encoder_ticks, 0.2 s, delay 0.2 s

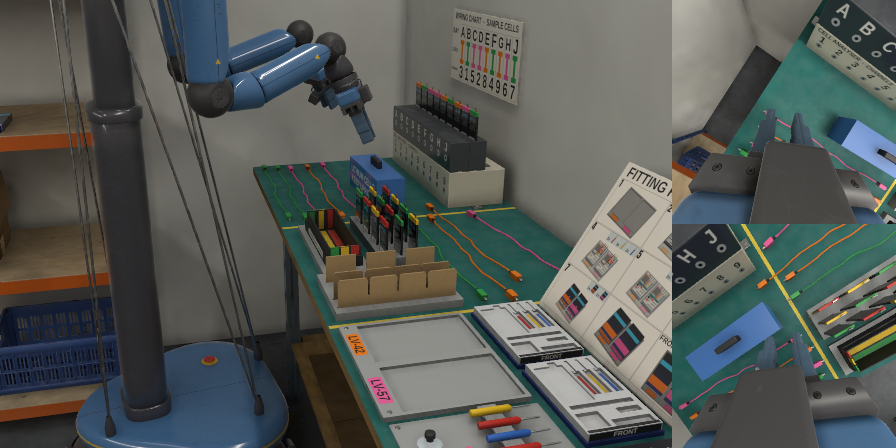R joints -14 -8 118 -16 -92 41, 443 -189 192, 35 -20 -92, -50 -87 0, 24. L joints -4 -4 112 -8 -84 19, 498 215 194, 42 12 -90, 27 -96 0, 24. Torso joints 831. Base. Camera -253 -1785 622, 34 87 -35, 93 -36 -1
1884,1955,3385,1862,1002,2518,24,2000,2007,3326,1952,1090,2262,24,831,0,0,2048

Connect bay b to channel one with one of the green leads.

1887,1953,3388,1864,1003,2516,24,1997,2006,3329,1950,1088,2264,24,831,1,0,2048
